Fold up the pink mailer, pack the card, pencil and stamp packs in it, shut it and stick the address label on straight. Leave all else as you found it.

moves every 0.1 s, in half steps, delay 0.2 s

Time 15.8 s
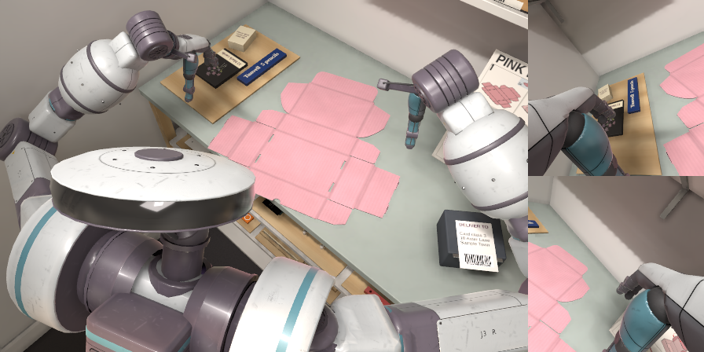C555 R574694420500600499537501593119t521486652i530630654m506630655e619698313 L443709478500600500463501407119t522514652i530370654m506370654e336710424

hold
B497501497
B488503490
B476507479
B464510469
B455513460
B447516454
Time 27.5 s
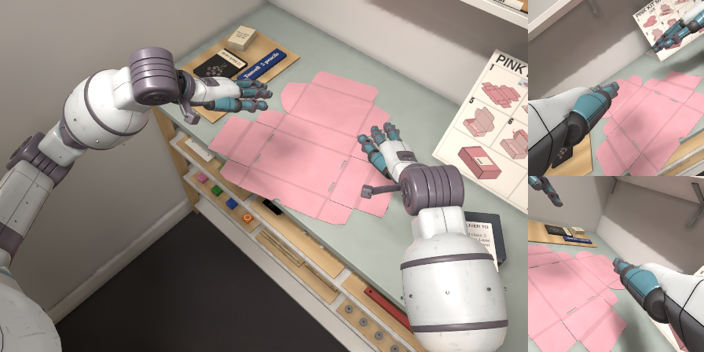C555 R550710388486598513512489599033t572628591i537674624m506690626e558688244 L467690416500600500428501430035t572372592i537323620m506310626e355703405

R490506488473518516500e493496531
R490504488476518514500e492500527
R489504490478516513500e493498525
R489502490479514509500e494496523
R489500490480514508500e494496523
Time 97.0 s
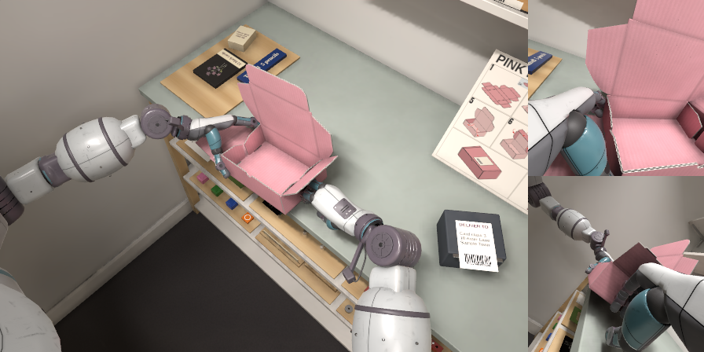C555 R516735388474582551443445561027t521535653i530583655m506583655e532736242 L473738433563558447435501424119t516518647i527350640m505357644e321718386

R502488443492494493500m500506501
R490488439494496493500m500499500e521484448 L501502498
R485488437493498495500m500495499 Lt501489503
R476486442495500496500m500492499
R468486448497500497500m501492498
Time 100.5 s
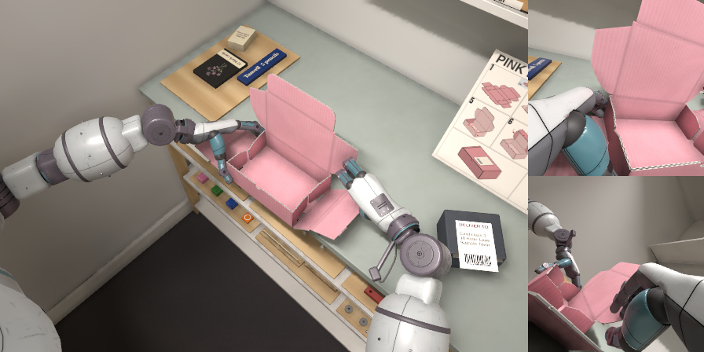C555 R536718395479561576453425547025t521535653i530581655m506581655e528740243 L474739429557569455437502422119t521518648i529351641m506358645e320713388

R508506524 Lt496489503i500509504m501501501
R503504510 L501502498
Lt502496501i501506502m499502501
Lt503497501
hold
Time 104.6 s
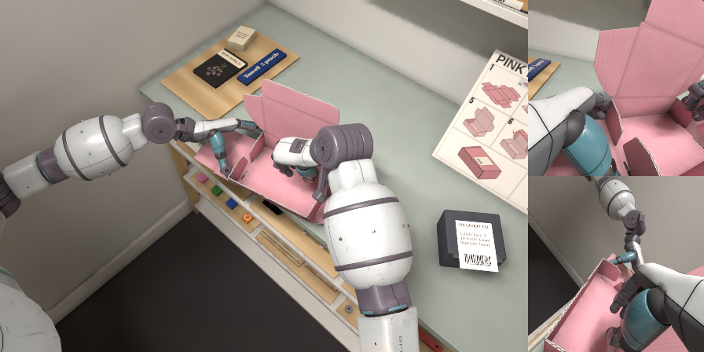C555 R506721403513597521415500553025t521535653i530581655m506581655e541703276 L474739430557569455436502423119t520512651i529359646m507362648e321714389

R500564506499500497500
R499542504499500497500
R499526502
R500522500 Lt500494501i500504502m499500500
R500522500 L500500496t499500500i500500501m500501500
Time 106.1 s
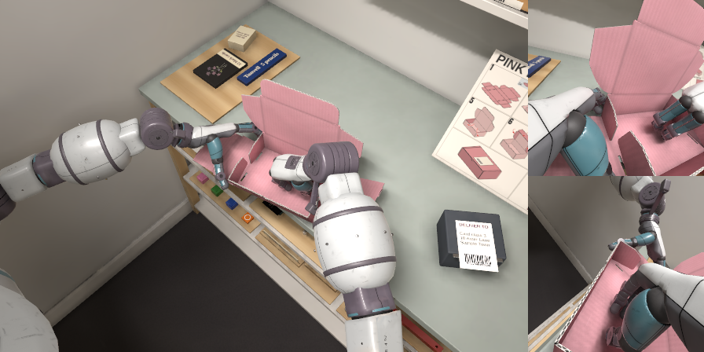C555 R505739405516597520415503552024t521535653i530579654m506581655e536709277 L473739425558568455437501422119t523531643i530344633m506347637e318713388

L515504493495490490500t501502497m500503504
Ri501507503 L517504494495490490500i500500501
R504522501i501508503 L512506496494492493500i500502502e502512494
L506508500494498500500t500498501i500504505
Ri501510502 L506510502495500502500t502493505i499508507m500502501
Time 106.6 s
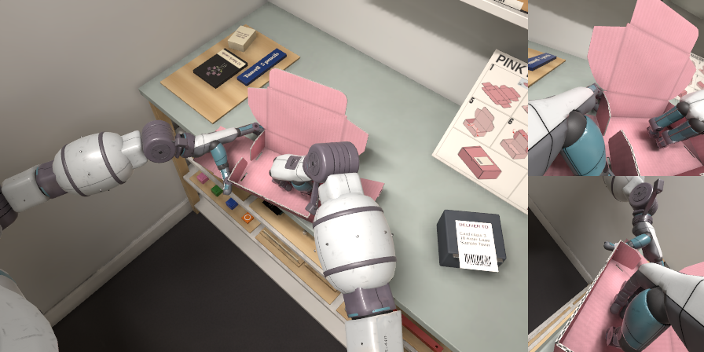C555 R505739405516597520415504552024t521535653i530578654m506581655e536709277 L477739423568560458445503417119t520539634i531335624m506344636e318718384

Lt502489507i499510508m500504501
Ri501511502 L504506500497498501500t501487508i499511507m500505501
Lt501489507i500507505m500503501
Ri501512503 Li500505503
Lt502492505
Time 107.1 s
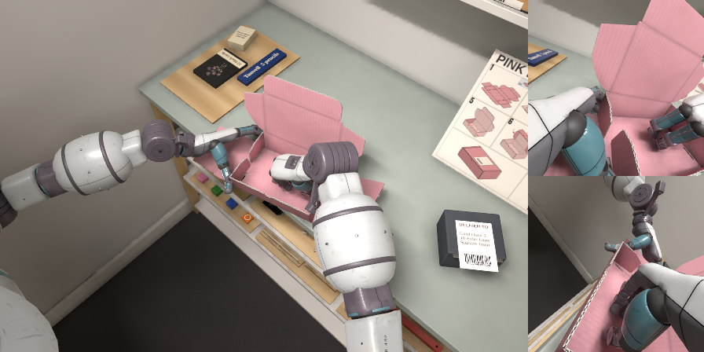C555 R505739405516597520415504552024t521535653i530578654m506581655e536709277 L477739423568559455445500416119t520534638i529345633m506347637e318718385

Lt502492505i500504502m500503501
Ri501513502 L508508503
L507506505i500503503
L507506505
Ri500513503 L507506505t501500501i501500501
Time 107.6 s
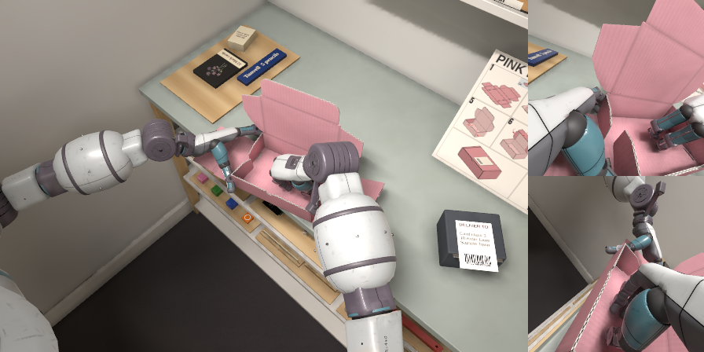C555 R505739405516597520415504552024t521535653i530579654m506581655e536709277 L477739424567559455445500416119t520528642i529348634m506349637e319718385

L505504504t501504499i501498499m500499501
Lt501506497i501496498m499498500
Ri501513503 Lt501504498i501498499
hold
Ri501513502 Lt502498502m500500501
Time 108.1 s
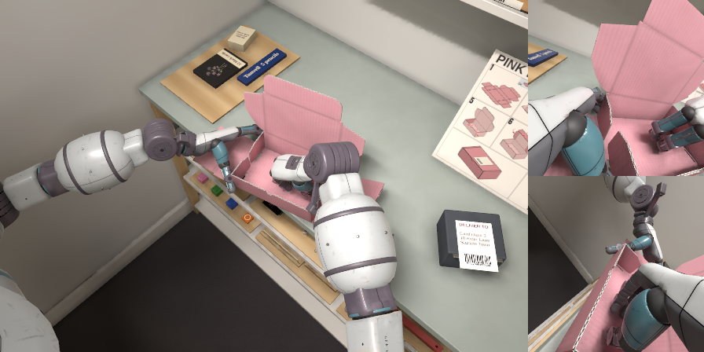C555 R505739405516597519415504552024t521535653i530580655m506581655e536709277 L478739424568559456445500416119t520533640i529345634m506348638e319718385

Li500501501
Ri501514502
Lt501498501
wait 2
L500506504500498500500
Ri500514503 L500508506500496500500
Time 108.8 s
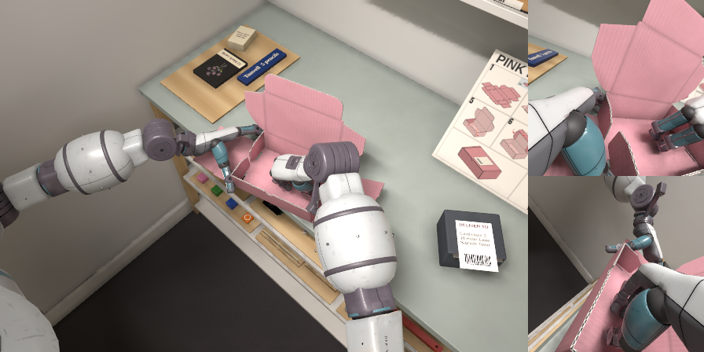C555 R505739405516597519415504552024t521535653i530580654m506581655e536709277 L477739424568559456445500416119t520534640i529345634m506348639e319718385

L499510508502494501500
L499510508502494501500
Ri501514503 L502508507
L502506505497498501500
L502506505497498501500
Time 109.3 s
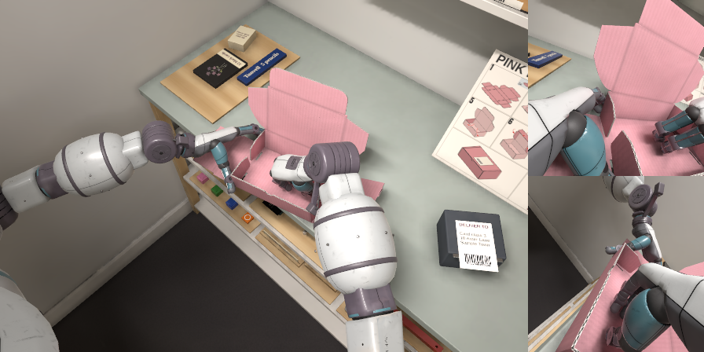C555 R505739405516597519415504552025t521535653i529581654m506581655e536709277 L477740425569559459448501415119t521533640i529345634m507348639e318719384

hold
Ri501515503
Lm497500499
L502504505i501500500
L502500507t501498501m497500500
Ri501515502
hold
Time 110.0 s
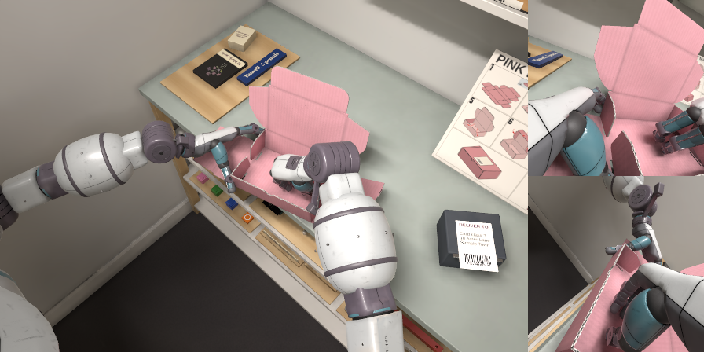C555 R505739405516597520415504552025t521535653i530580655m506581655e536709277 L477740425569559459448501414119t521534640i530345634m507348638e318719384

Lm499500500
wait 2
L500506500503502499500
L497508497505504498500
L495508496506504496500
L495508496506504496500t500498501i500502501m501500500
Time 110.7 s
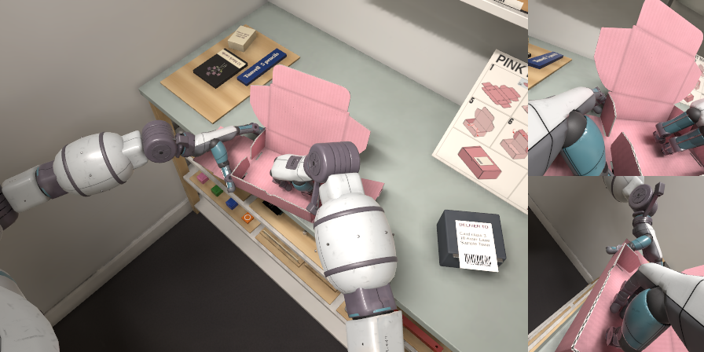C555 R505739405516597519415504552025t521535653i530580655m506581655e536709277 L477740425569559459448502415119t521533640i530345634m505348639e318719384

Ri501516502 L497508497t500497502
L500506500t500497502i500503502m501501501
Lt500497502i500503502
Lt500497501i500504502
Lt500497501m500501500
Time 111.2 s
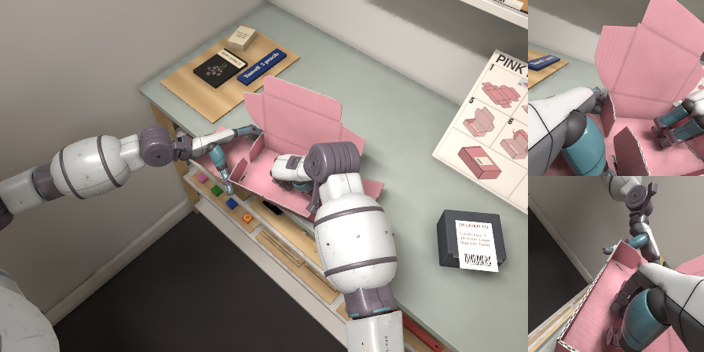C555 R505739405516597519415504552025t521535653i530581654m506581655e536709277 L476741424570559460446507416119t521530642i530344634m506348639e316718383

R501502503500500500500i500515503 L501504503t500497501i500504502m500502500
Lt500497502i499504502
Lt500496502
Ri500502501 Lt500496502i499503502
Ri500500501 Lt500496502i500504502m499502501
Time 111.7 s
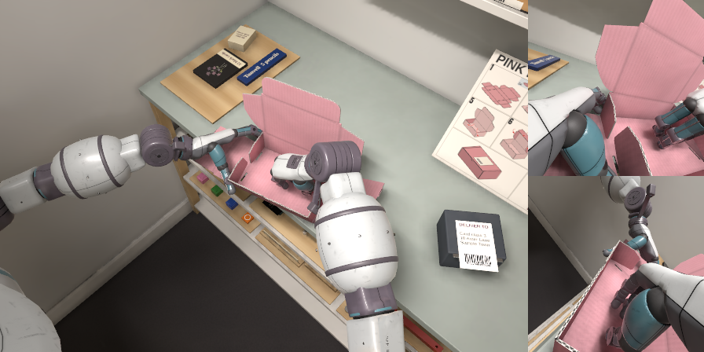C555 R505738405515597520415503552030t521535653i530591656m506581655e537709277 L476741425570559460446507416119t521527644i530347635m506350639e316718383

Ri500498500 Lt501495502i500505503m499503501
Ri500496499 L500500500t501495502i500505503m500503502
Ri500495499 L501500498498500499500m500503502
Ri500493499 L501500496t501496502i500504503m500503502
Ri500493499 Lt501496502i500504503m499503502
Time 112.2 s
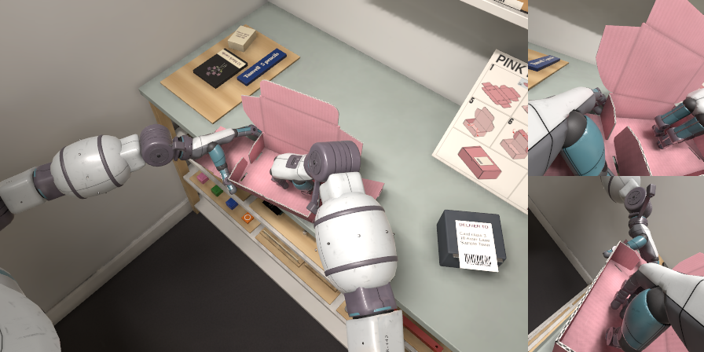C555 R505738405516597520415503552029t521535653i530590657m506581655e536709277 L475741425570559460446507416119t521523645i530349636m506351640e316718383

Ri500494499 Lt501496502i500504503m499503502
Ri500495499 Lt501495502i500504503m499503502
Ri500496499 L500502500t501494502i500505503m500504502
hold
L500500500497500501500t500494502m500504502
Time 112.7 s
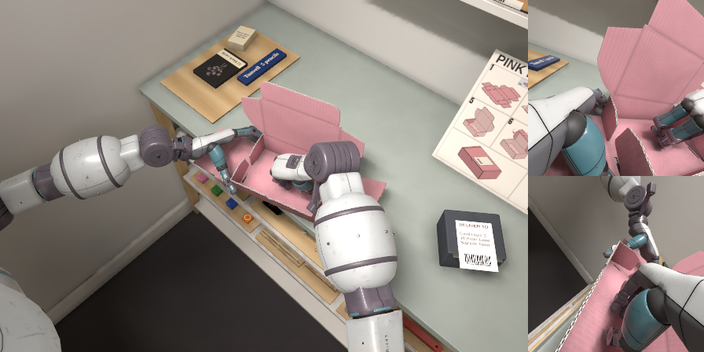C555 R505739405516597520415503552025t521535653i530582655m506581655e536709277 L476741424570559460446507416119t521522646i530351638m506353642e316718383

L502498501495500502500m499504502
Ri501499499 L504498500494498504500i499505503
L504496500494496504500t502494502m499505502
L504496500492498504500t503493502i499505503
Ri500501500 L504496501492498504500m499505502
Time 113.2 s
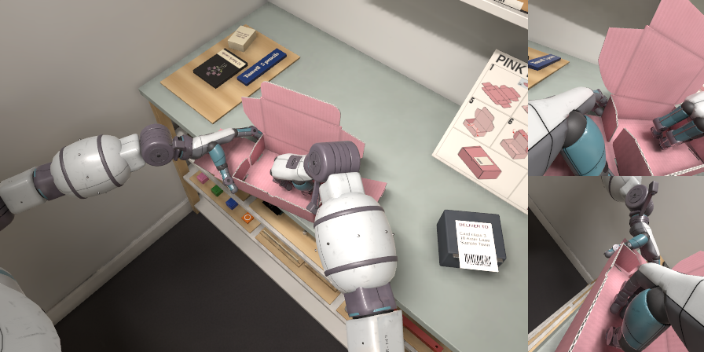C555 R505739405516597520415503552024t521535653i530579654m506581655e536709277 L476740424570559460447505415119t520521646i530352639m506354643e316718383

Ri500502501 L504498501494496504500t504492502
Lt505492503
Ri500503502 Lt506491503
Ri500504502
Lt507491503m498504502
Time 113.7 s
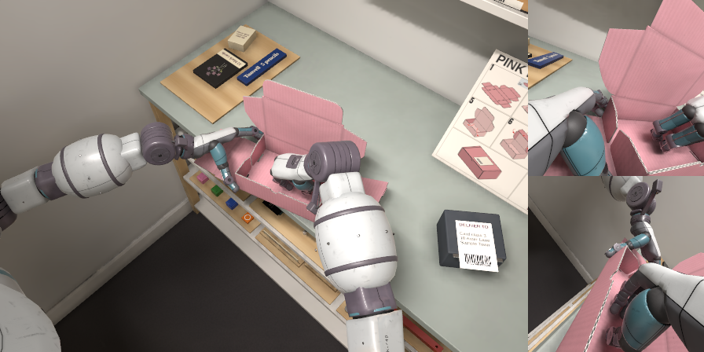C555 R505739405516597520415503552023t521535653i530578654m506581655e537709277 L477739424570559460449501414119t518521646i530353641m506355644e317719383

Ri500505501
Ri501506501
R500508500
Ri501507501
R500510500
R500516500i500506501 Lt504491504i499503502
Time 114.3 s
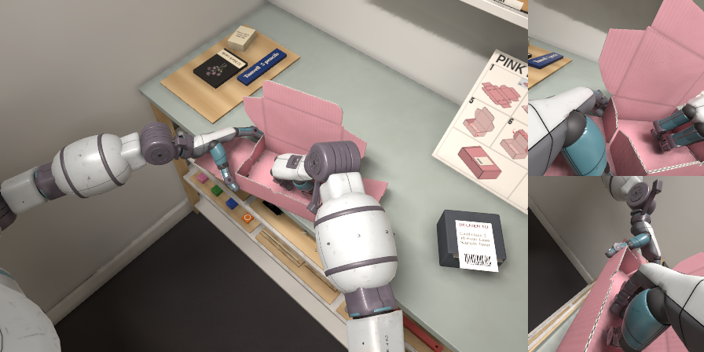C555 R505739405516597520415503552024t521535653i530579654m506581655e537709277 L477739424570559460449502414119t520520646i530353641m506356644e317719383

R500524500
R500530500i500506502 Lt504491503m499505502
R502532501 L504502501t504491503i499504502
Ri501508503 L507502498496498500500m499506502
R504532500i501510504 L510502497496496500500
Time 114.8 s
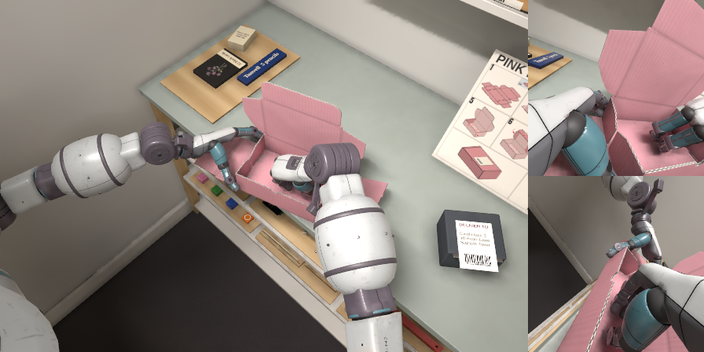C555 R505739405515597520415502552023t521535653i529578653m506581655e536710277 L476739424570559459449501414119t521519647i529352641m506355644e317719383

L512504496t504491503
Ri502512504 L512504496497496503500i500504502
Ri502514504 L515506495497496503500
L515506493
Ri502515503 L515506493496498500500
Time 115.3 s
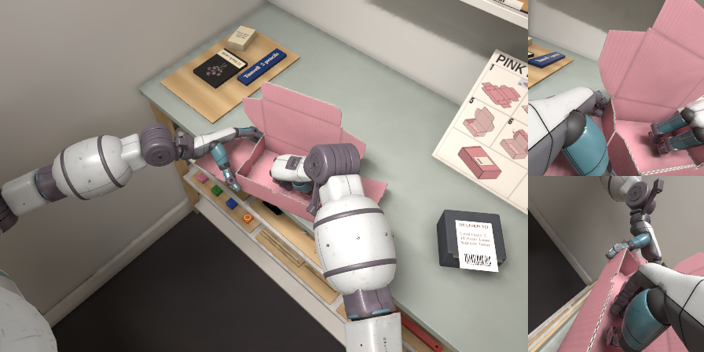C555 R504739405515597521415502552022t521535653i529576654m506581655e536710277 L477738424571559461451500413119t521519647i528353641m505355644e318720383

Ri503516503 L517506494
Ri503517503 Lt503490503i502504502
Ri503518503 L512508496
Ri502520504 L507508498
Ri502520504 L504508501497504501500
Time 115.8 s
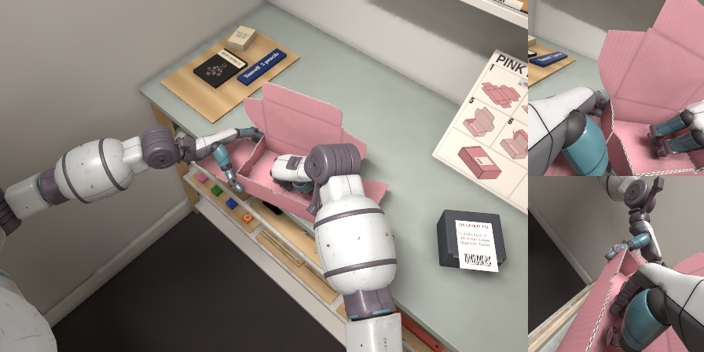C555 R505739405515597521415502552022t521535653i530576654m506581655e536710277 L478738423572558462454500411119t521519647i528352641m504354644e319723382

Ri502520504 L501506503t501490504
Ri502521504 L501506503497504501500
hold
Ri502522503
Lt499490503i501504502m500508503
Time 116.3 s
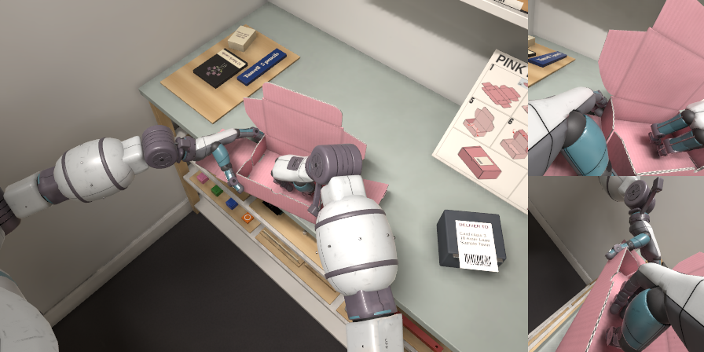C555 R505739405515597521415502552023t521535653i530578654m506581655e536710276 L478738423572558462453500412119t523519648i529352641m505354644e319722382

Ri502523503
R502518501
R504490500i502523504 Lt498490503
R505456498
R505426498i501502501
R504410495i499485498
R502410494i498482497e517452511 L500506500497502501500t497489503m499507502
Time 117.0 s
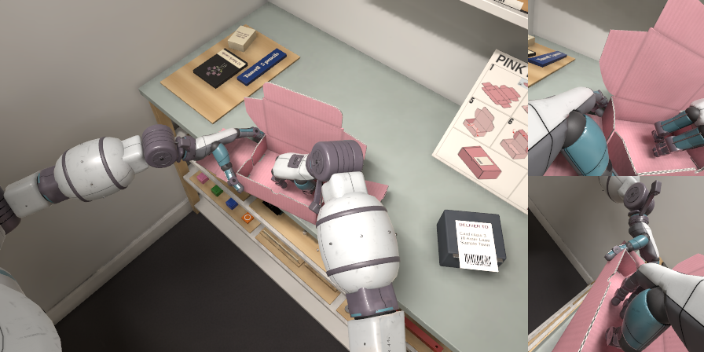C555 R506735405516597520415503552034t521535653i532600657m506581655e537708277 L478738423572558461453500412119t523519648i530352641m506355645e319722382

R510426478502502507500i498486497 L499506502497504501500
R527450450510506519500i499493499 L498506506497508501500
R539470429516508527500 L497506508497512501500
R544478422519508530500 L497504509497512501500
R541480423519508530500 L496504511497512501500
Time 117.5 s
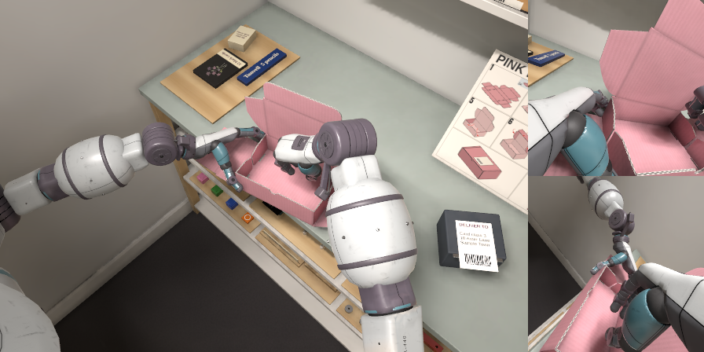C555 R509714399511597523416497554026t521535653i530582655m506581655e543701273 L478738424570558459450499413119t522519648i531352641m507355644e319720383

R540482425517508530500 L496506511497512501500e504484512
R542488426517508530500 L494504511497512501500
R544500427517508530500 L494504511499512502500
R545512425519508530500e487552395 L495504513500512500500
R545522425519508530500 L496504511498512499500
